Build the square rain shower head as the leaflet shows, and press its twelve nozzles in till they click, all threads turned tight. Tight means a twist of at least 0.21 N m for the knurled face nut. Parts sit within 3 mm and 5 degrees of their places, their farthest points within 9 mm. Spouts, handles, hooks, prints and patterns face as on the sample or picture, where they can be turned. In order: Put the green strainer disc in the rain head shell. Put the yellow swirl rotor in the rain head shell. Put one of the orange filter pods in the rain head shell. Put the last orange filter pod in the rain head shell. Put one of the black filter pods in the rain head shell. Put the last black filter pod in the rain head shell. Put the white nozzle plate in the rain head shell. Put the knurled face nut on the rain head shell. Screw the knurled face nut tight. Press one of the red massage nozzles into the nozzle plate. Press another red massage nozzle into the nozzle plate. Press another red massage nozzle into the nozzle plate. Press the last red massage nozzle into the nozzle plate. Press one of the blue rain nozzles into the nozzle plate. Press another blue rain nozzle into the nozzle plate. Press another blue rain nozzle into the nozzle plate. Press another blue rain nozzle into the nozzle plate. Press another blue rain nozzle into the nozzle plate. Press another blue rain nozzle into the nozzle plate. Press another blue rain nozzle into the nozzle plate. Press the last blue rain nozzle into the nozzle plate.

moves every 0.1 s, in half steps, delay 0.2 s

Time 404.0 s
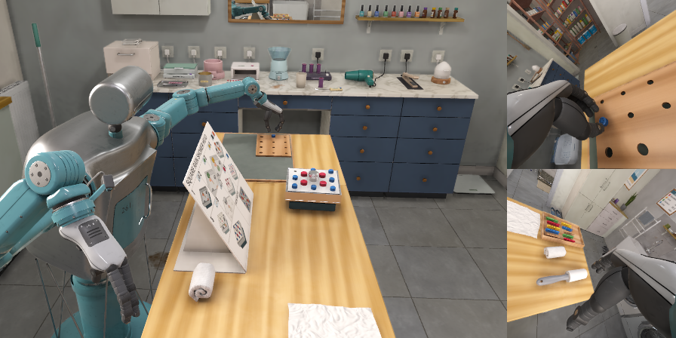C526 R440631393500600500570500428096t515488623i521606624m504606625e370632416 L525678708499600500406500466022t515472624i524435625m506435625e434639679

L500524500t500497500i500502500m500502500
L500520500t500495500i500504500m500504500
L500514500t500495500i500504500
Lt500495500i500504500m500504500
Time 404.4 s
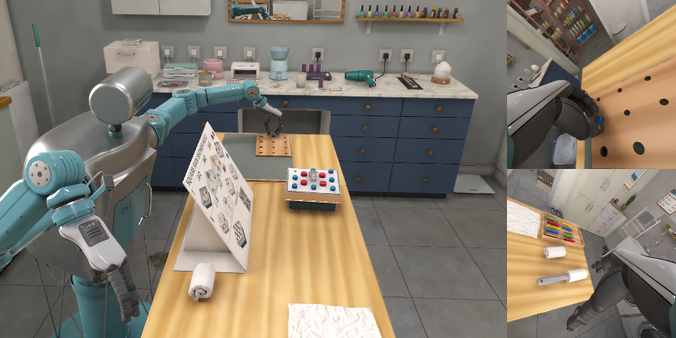C526 R440631393500600500570500428096t515488623i521606624m504606625e370632416 L525682708499600500406500466021t515472624i524435625m506435625e433639680

Lt500495500i500504500m500504500
Lt500500499i500505500m500502500
Lt500498499i500501500m500501500
Lt500493498i499501499m500502499
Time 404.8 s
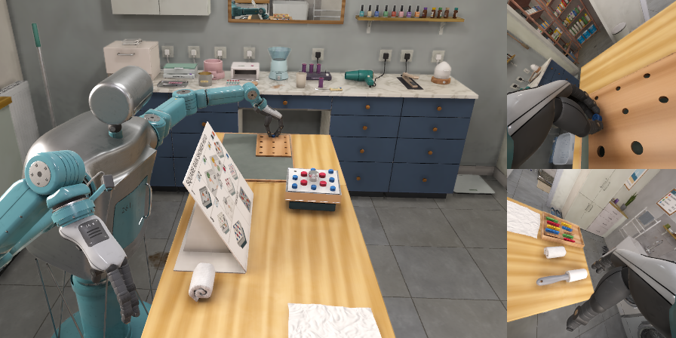C526 R440631393500600500570500428096t515488623i521606624m504606625e370632416 L524684708499600500406500466012t515467625i524439625m506439625e433639680

Lt501489497i499502498m500503498
L500496500t501491498i499502499
L500488500i499503499
L500472500t500494498
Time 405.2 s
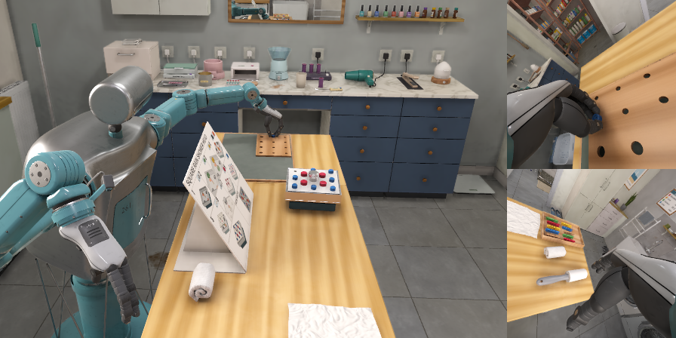C526 R440631393500600500570500428096t515488623i521606624m504606625e370632416 L525684708499600500406500466011t515466624i524440625m506439625e433639680

L501456497i499504499
L502442483500502500500
L505434465500504500500
L507440436500506500500
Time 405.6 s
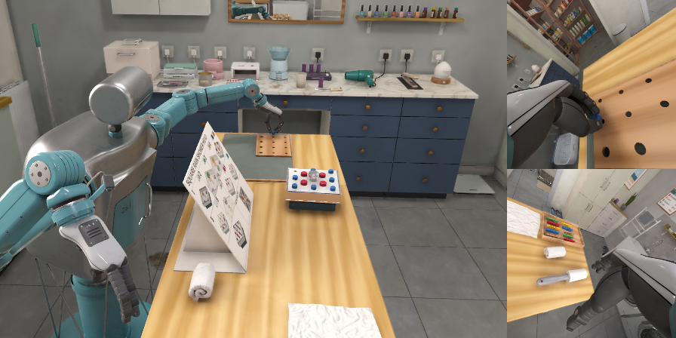C526 R440631393500600500570500428096t515488623i521606624m504606625e370632416 L525678708499600500406500466011t515465624i524440625m507439625e433639679

L510452412500508500500
L510466400500508500500
L511476395500510500500t501492498m500504499
L512484392498510501500t501491498i500505499m500505499
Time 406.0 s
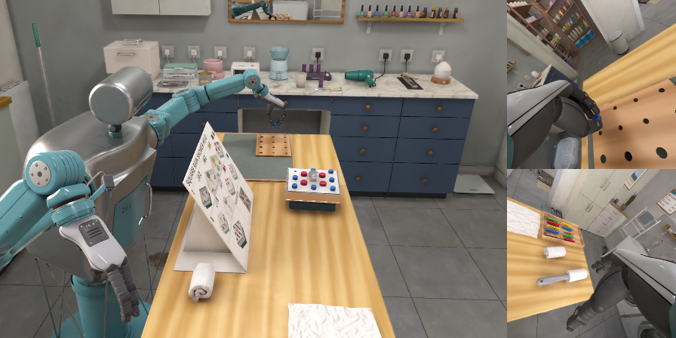C526 R440631393500600500570500428096t515488623i521606624m504606625e370632416 L526666695500600500405500470011t515466624i523440625m507439625e434638679

L512488392498510501500t501490497
L512490392500510500500m499505498
L512490392500510500500
L512488392498510501500
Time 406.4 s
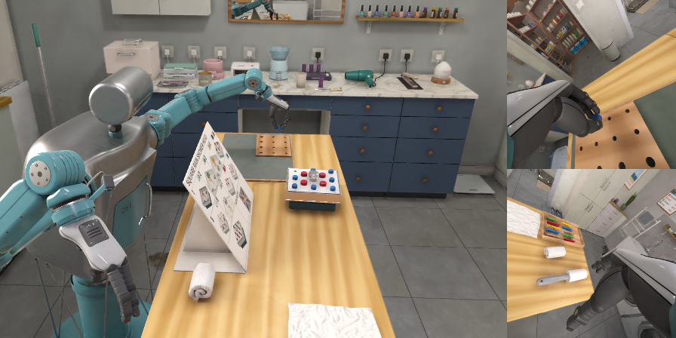C526 R440631393500600500570500428096t515488623i521606624m504606625e370632416 L528662672500600500403500477010t515465624i524440625m507439625e437639678

L512488392498510501500
L512488392500510500500e551498476
L512488392500510500500e552494470
L511488395500508500500e557498463
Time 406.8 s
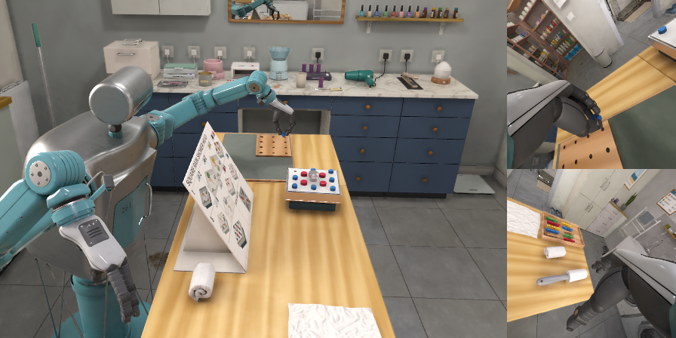C526 R440631393500600500570500428096t515488623i521606624m504606625e370632416 L531660649500600500401500484010t515465624i524440625m506440625e446640674

L510490393498508501500e560502456
L512490392498510501500e560500452
L512492392500510500500e560494448
L512494392500510500500
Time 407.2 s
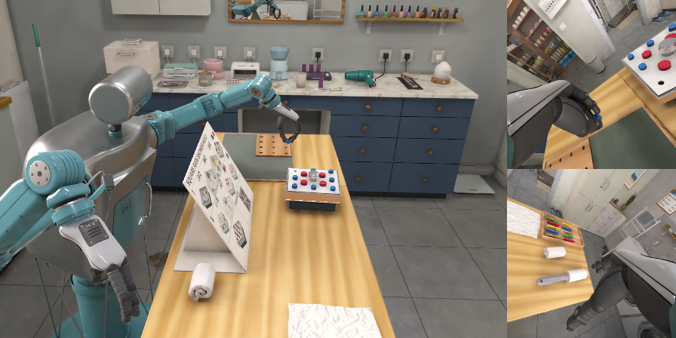C526 R440631393500600500570500428096t515488623i521606624m504606625e370632416 L533657626500600500400500490010t515465624i524440625m506440625e458640667

L511498395499510498500
L508508406499508498500
L508522424500506500500
L505536456
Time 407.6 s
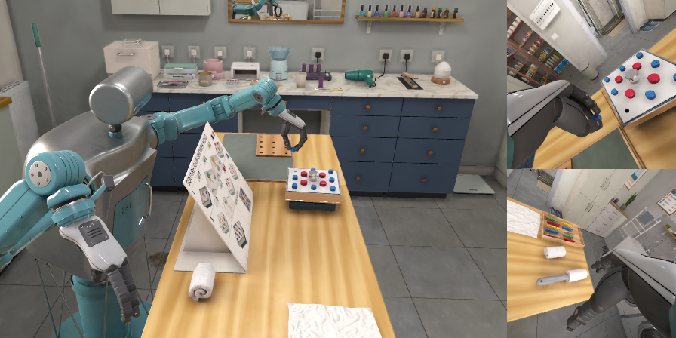C526 R440631393500600500570500428096t515488623i521606624m504606625e370632416 L536656603500600500400500498010t515465624i524440625m506440625e471639655

L503542485
L500532500
L501518502
hold
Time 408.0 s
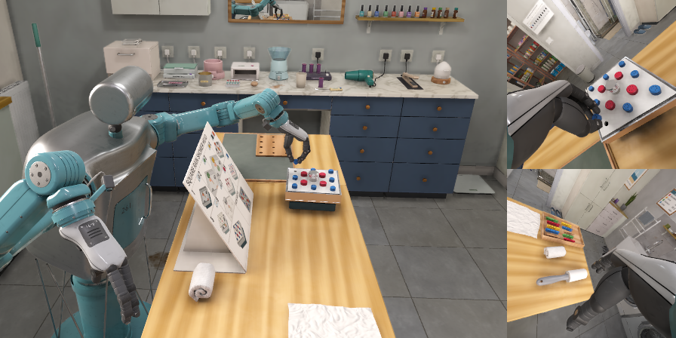C526 R440631393500600500570500428096t515488623i521606624m504606625e370632416 L537662593500600500400500500010t515465624i524440625m506440625e475641649

L500502500t500492498i498505498
hold
hold
L500510500t501488496i499506498m500506498
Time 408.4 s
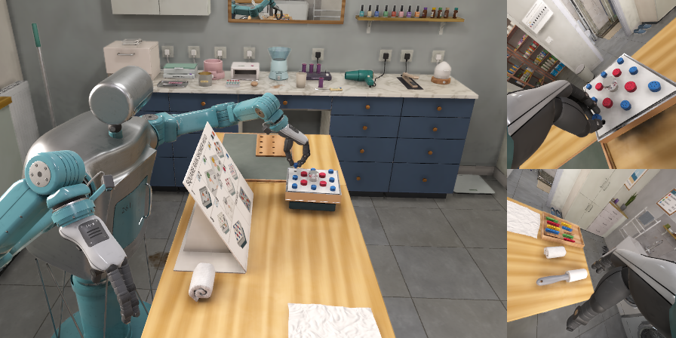C526 R440631393500600500570500428096t515488623i521606624m504606625e370632416 L537665593500600500400500500010t515465624i524440625m506440625e474642650

L500520500t500491497i499504498m500504498
L500522500
L500516500
L498510501
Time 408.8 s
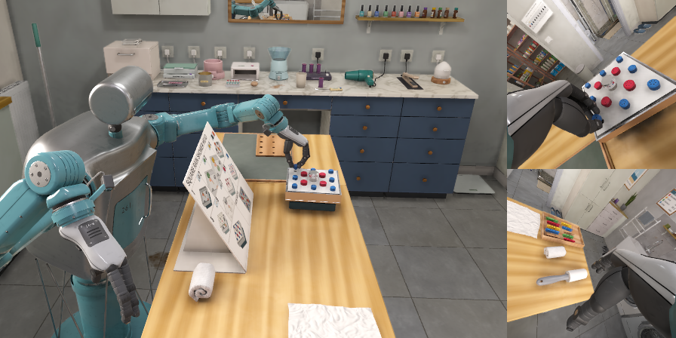C526 R440631393500600500570500428096t515488623i521606624m504606625e370632416 L537667593500600500400500500010t515465624i524441625m506440625e474643650

Lt501490497
Lt501489497i499506499m500505498
Lt501488496m500506498
Lt501487496i499507498
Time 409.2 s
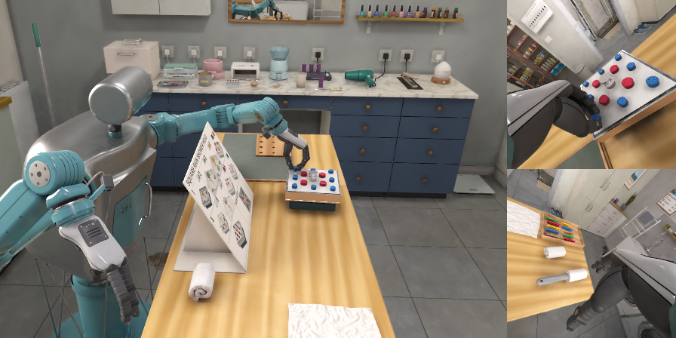C526 R440631393500600500570500428096t515488623i521606624m504606625e370632416 L537668593500600500400500500010t515465624i523440624m506440624e474644651

L500506500t502480493i499510496m500509496
L500508500t502476490i498512495m500511495
L500514500
L498520501
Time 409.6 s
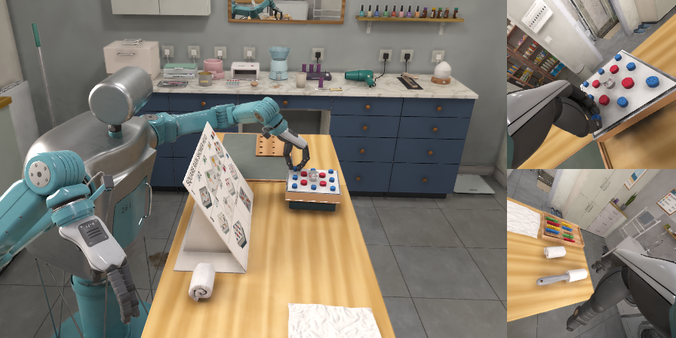C526 R440631393500600500570500428096t515488623i521606624m504606625e370632416 L537668593500600500400500500009t515465624i524441625m506440624e474644651

L499528503501508502500m500512495
L499536503501518502500
L500536504501526502500
L500540504500528504500t503475490i498511496m499511495
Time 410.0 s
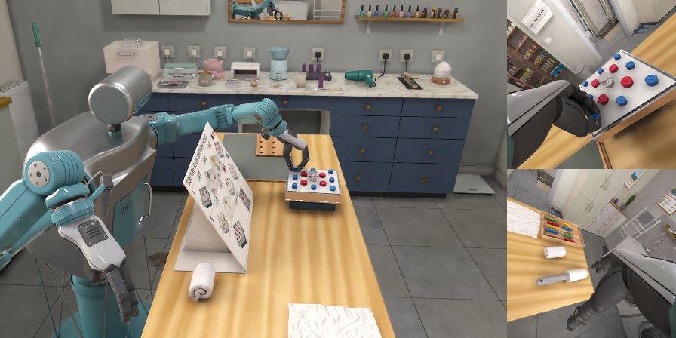C526 R439631393500600500570500428096t515488623i521606624m504606625e370632416 L537670593501600500400501502008t514464624i524441624m506440624e473645652

L500542504500522504500
L500542504503512505500
hold
hold
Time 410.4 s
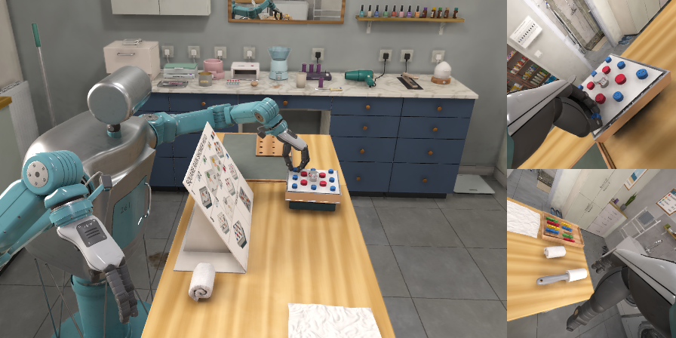C526 R439631393500600500570500428096t515488623i521606624m504606625e370632416 L537670593502600498402502519008t517463623i524440625m506440624e471646655

hold
L501522502t500488496i499506498m500506498
L500506500t500501500i500501500m500501500e502492499
L500502500i500499500m500499500
L499502498t500501500i500498500m500498500
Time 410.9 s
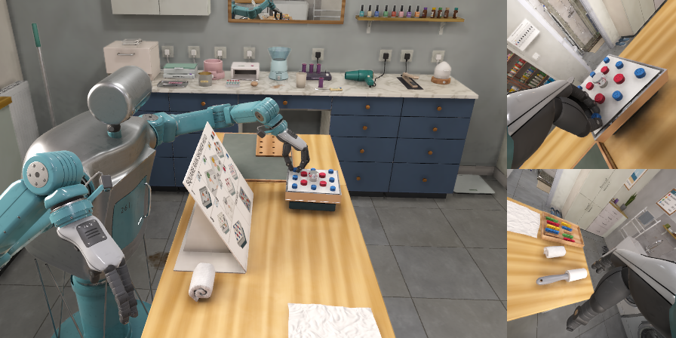C526 R439631393500600500570500428096t515488623i521606624m504606625e370632416 L537670593501600499402501521008t517463623i524440625m506440624e471646655

Lt500501500i500498500m500497500
L500500500t500502500i500498500m500497500
L500494500i500498500
L500486500i500498500
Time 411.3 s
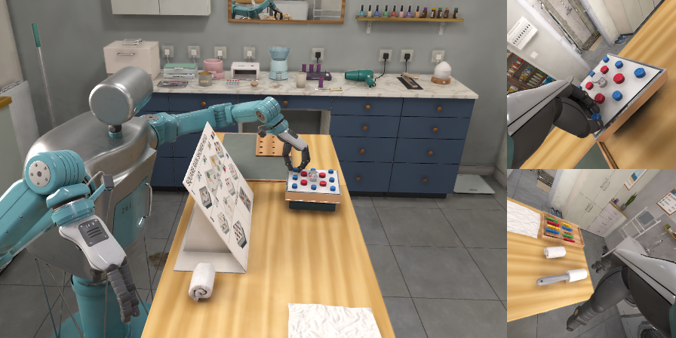C526 R440631393500600500570500428096t515488623i521606624m504606625e370632416 L537670593500600500402500521013t517466624i524438625m506438624e471644654

L500478500t500502500m500501500
L501476497t498500501i499502500m500501501
L501482493500498500500t498498501i499504500m500503501
L500488484500496500500m500503501
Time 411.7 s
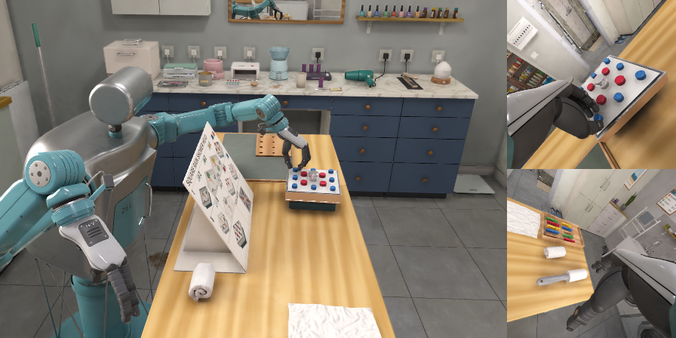C526 R440631393500600500570500428096t515488623i521606624m504606625e370632416 L537667593500600500402500521016t517467624i524436625m506436624e472643654

L498492464500492500500t499495500i500504500m500505500
L497498446500488500500t500495500i500504500m501505500
L498504439500486500500t500495500i500504500m501505500
L498506444500488500500t500495500i500504500m500505500
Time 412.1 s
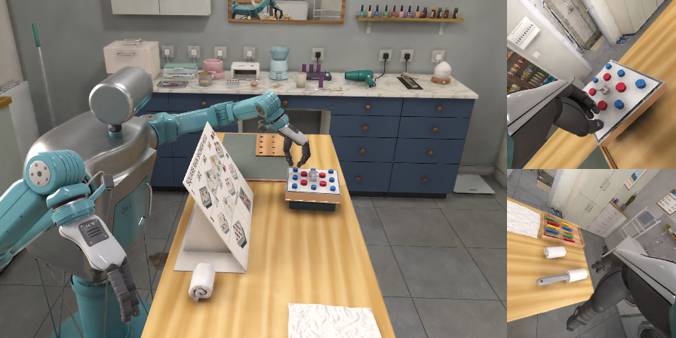C526 R440631393500600500570500428096t515488623i521606624m504606625e370632416 L537664589500600500402500518011t515465625i524440625m506439625e474642650

L497510463500492500500t500495500i500504500m500505500
L500516484t500496500i500504500m500506500
L500524496i500505500
L501528502t500497499i500501500m500502499
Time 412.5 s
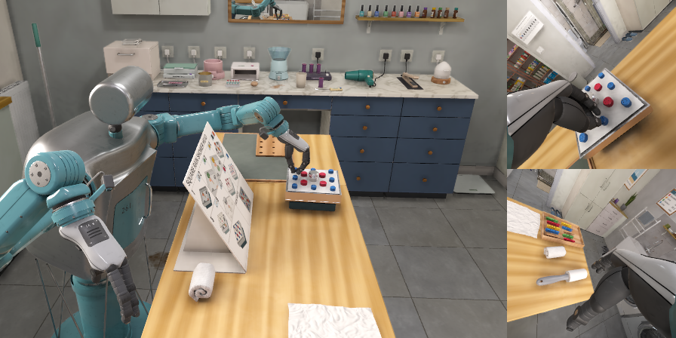C526 R440631393500600500570500428096t515488623i521606624m504606625e370632416 L536665578500600500400500510000t515459625i524444625m506446626e479642642

L499530503t501492497i499502499m499502498
L499532503
L502532503
L504528502
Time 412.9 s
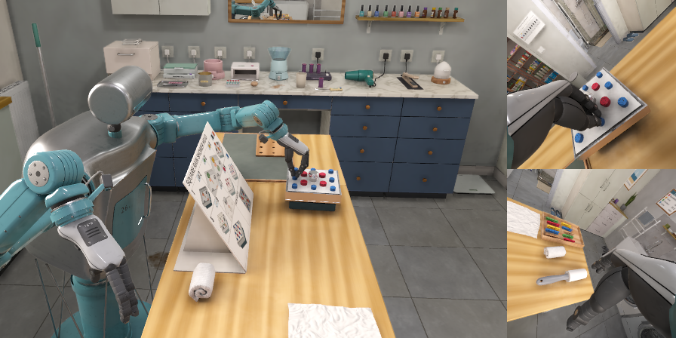C526 R439631393500600500570500428096t515488623i521606624m504606625e370632416 L536667578501600499400501510000t515459625i524448625m506450624e479644642

L504512502e500496500
L503496501e502488496
L502486496
L500480488
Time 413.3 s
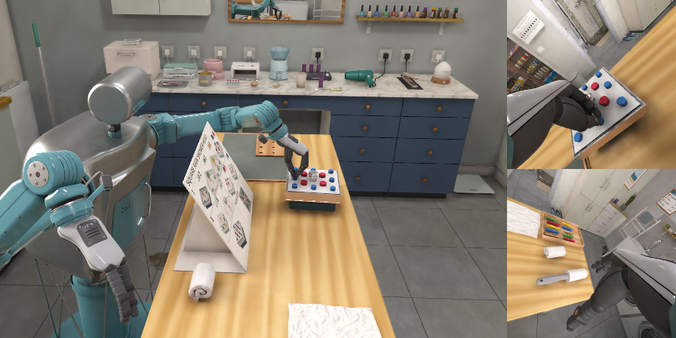C526 R439631393500600500570500428096t515488623i521606624m504606625e370632416 L536667578500600500400500510000t515458624i523448625m506450624e479643642

L496484468499506498500t501493498i500502499m500503499
L493492447500510500500t501492497i500503499
L492500438500510500500t501491497m500504499
L494504441500510500500t501490496i499504498m500504498
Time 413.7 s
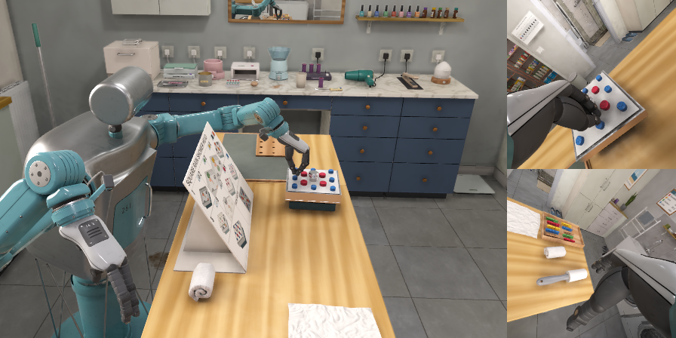C526 R440631393500600500570500428096t515488623i521606624m504606625e370632416 L536664575500600500401500511000t515456624i523447625m506449624e481642639

L496512461t501490496m500505498
L497518483t500492497i499503499m500503498
L498524497500502500500t500498499i500501500m500501499
L500526500i500501500m500501499
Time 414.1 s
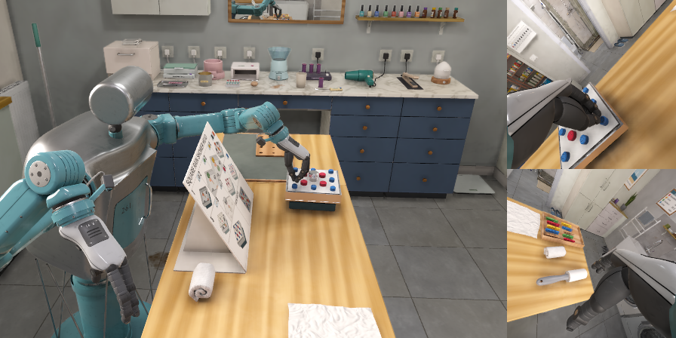C526 R440631393500600500570500428096t515488623i521606624m504606625e370632416 L534665563500600500402500518000t516456624i524448625m506449625e484642631

L501530502t500495498i499502499m499502499
L502532503t501486495i498506498m499506498
L502534503t501483494i498508497m499507497
L503530505t502483493m500508497
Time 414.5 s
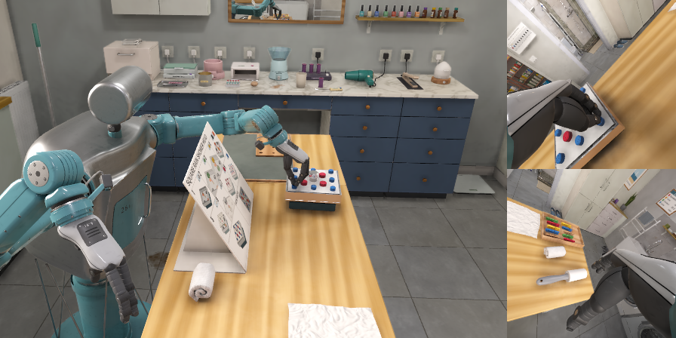C526 R439631393500600500570500428096t515488623i521606624m504606625e370632416 L534667562501600499402501519000t516456624i524447625m506449624e484643632

L504516502t502482492m500507496
L505498501t502482492i498508496m500508496e501488497
L504484500
L504472502
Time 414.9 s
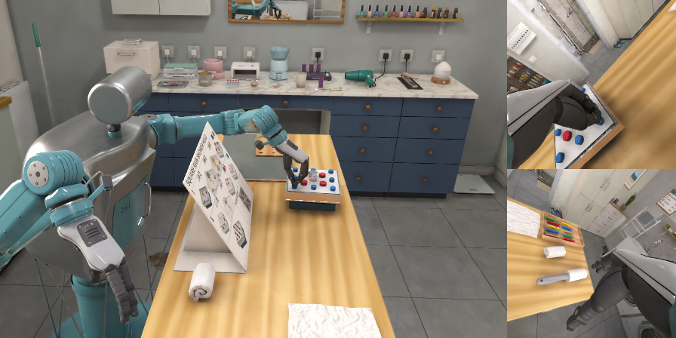C526 R439631393500600500570500428096t515488623i521606624m504606625e370632416 L534667563500600499402500519000t516454623i524448625m507450624e484643632

L517466513
L536466528
L558478545
L572490558
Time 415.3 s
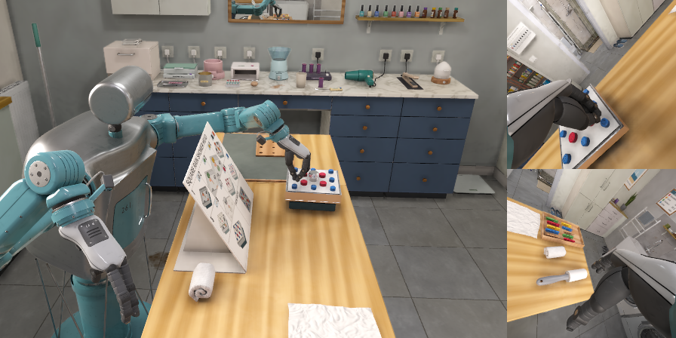C526 R440631393500600500570500428096t515488623i521606624m504606625e370632416 L536662564500600500402500518000t517454623i524447625m508450624e484640631

L580498563
L581500562t500489496i498505498m498504498
L581502562t499498499i499501500m498500500
L576506560t500500499i500500501m498499500
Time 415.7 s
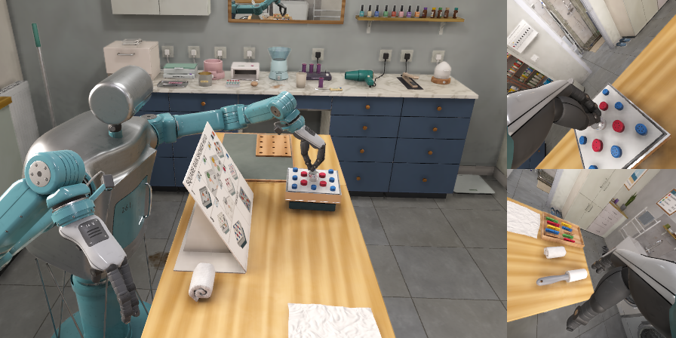C526 R440631393500600500570500428096t515488623i521606624m504606625e370632416 L550659575499600500402499518000t517454623i524447625m508450624e484639632

L562518548t500500499m499499501
L544530533i500501500
L522534515
L507530505
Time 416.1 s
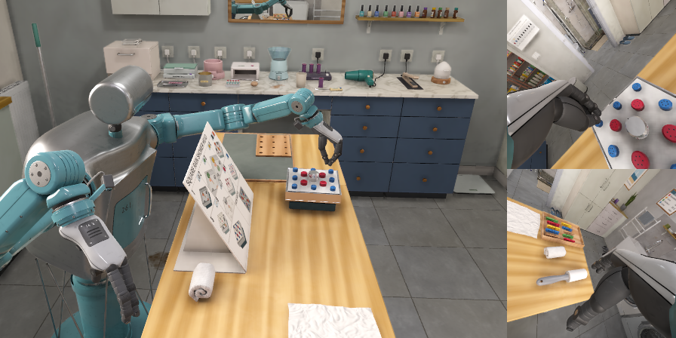C526 R440631393500600500570500428096t515488623i521606624m504606625e370632416 L565661587499600500402499518000t516456623i524446626m505449625e485638629

L501528502
L499530503e496510514
L499528503t500495499i499503499m500502499
L500532504t501487495i498506497m500505497
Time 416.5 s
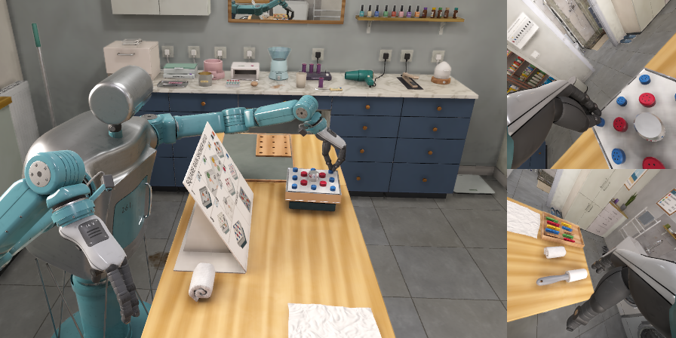C526 R440631393500600500570500428096t515488623i521606624m504606625e370632416 L568667589500600500402500519000t516456623i524446626m505449625e485640629

Lt501480492i497510495m500508495
L503528505i498509496m500508496
L505512504t501483493
L505496501
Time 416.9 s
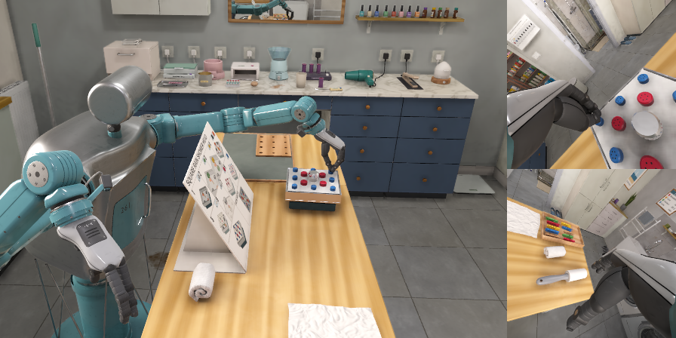C526 R439631393500600500570500428096t515488623i521606624m504606625e370632416 L567667589501600499402501519000t517454623i524447625m506451623e484641630

L501486502502498499500
L488480500500496500500
L465482504500488500500
L447492507500482500500
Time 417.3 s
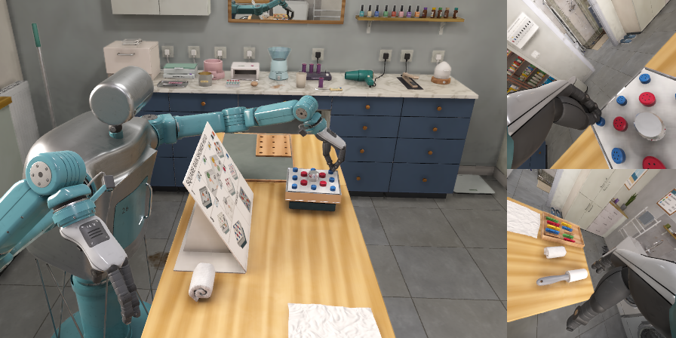C526 R440631393500600500570500428096t515488623i521606624m504606625e370632416 L568666589500600500402500518000t517452623i525446625m506452623e485640629

L439502510500480500500t500487495i497508497m500504498
L442506508500480500500t499496498i498504499m499500500
L461510504501486502500t498502500i499501500m499497501
L482516501m499498501
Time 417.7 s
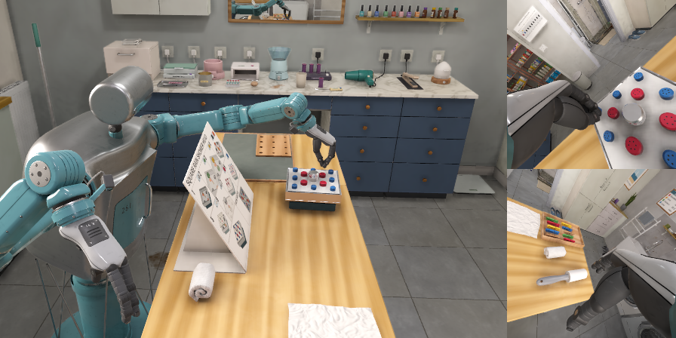C526 R440631393500600500570500428096t515488623i521606624m504606625e370632416 L558664591500600500400500507000t517452623i525446625m506452623e482641637

L496524500
L501528502t499500499m500499501
L500528504t499497498i500503499m500501500
L503532505t500489495i499507497m500504498
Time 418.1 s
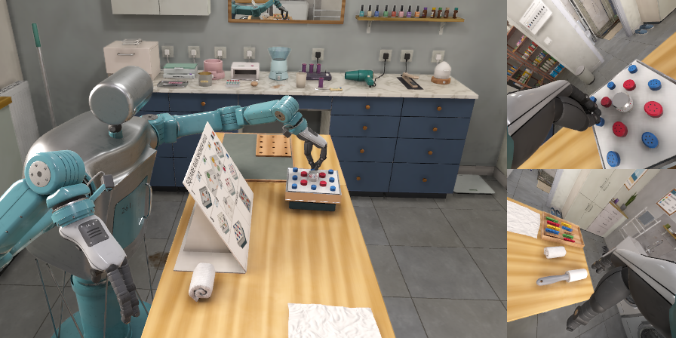C526 R440631393500600500570500428096t515488623i521606624m504606625e370632416 L553667591500600500400500501000t516455623i524446626m505450624e480643641

L503532505t501483493i498510496m500507497
L503528505t501483493
L505510504e500496500
L505496501i496509496e501488497
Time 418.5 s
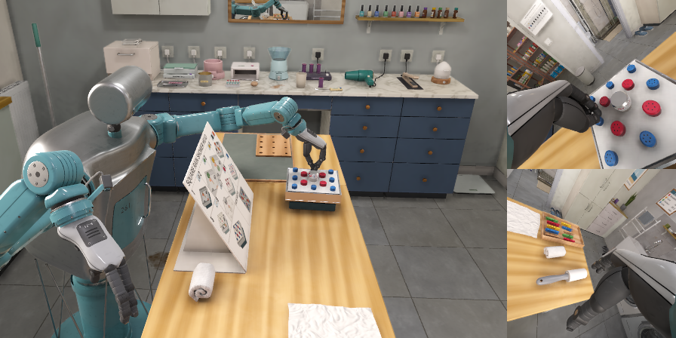C526 R439631393500600500570500428096t515488623i521606624m504606625e370632416 L552667591501600499400501501000t517453622i525447625m505453623e480643641

L505492501m500504497
hold
Lt501486494
Lm500504498
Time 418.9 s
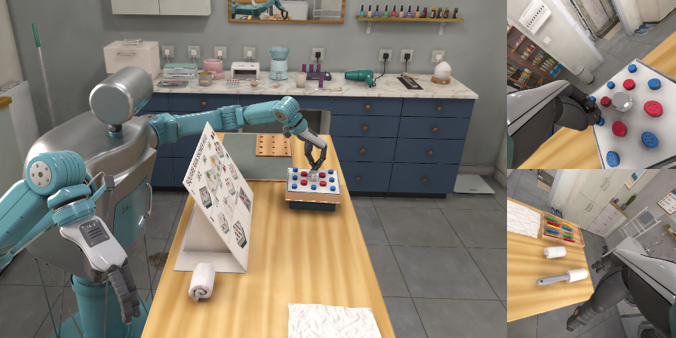C526 R440631393500600500570500428096t515488623i521606624m504606625e370632416 L553667591499600500400499501000t516451622i524446625m505454623e480642641

hold
L500496500t501490496i499508497m500501499
L500490500t499507501i500495500m500488502
L500480500t498527502i502482500m500476503
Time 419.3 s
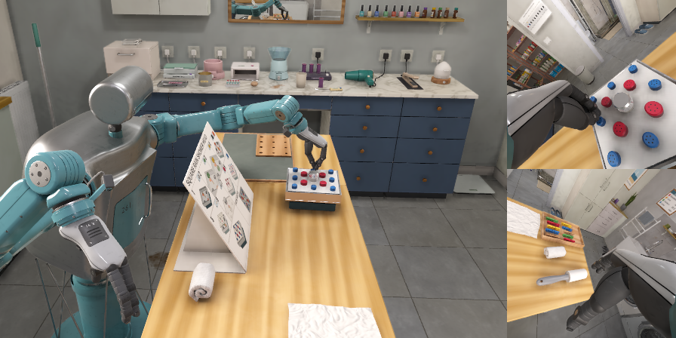C526 R440631393500600500570500428096t515488623i521606624m504606625e370632416 L553666591500600500400500501000t516451622i523445626m506453623e480642641

L500468500t498534502i500481500m500472503
L500450500i500482500m500478501
L497436502m500489500
L491430505
